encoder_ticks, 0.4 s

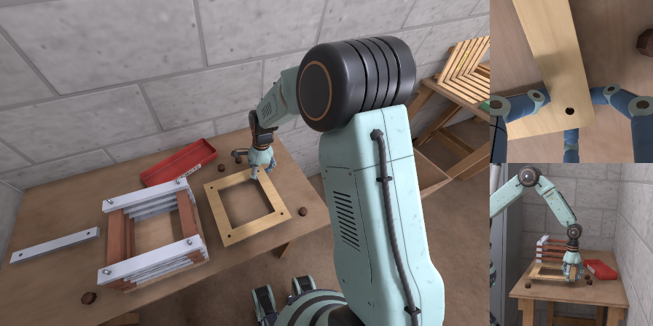R joints -5 32 102 0 39 39, 474 46 38, -3 2 -100, 82 -57 -3, 44, tips 0 -31 146, 26 14 145, -25 15 145. Torso joints 242. Base. Head -13 53. Camera 47 194 681, 59 -13 -80, -22 -98 0
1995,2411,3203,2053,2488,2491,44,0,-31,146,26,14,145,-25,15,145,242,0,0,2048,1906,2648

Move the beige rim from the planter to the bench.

1997,2442,3199,2061,2465,2482,29,0,8,123,-14,-13,114,15,-13,112,242,0,0,2048,1905,2648
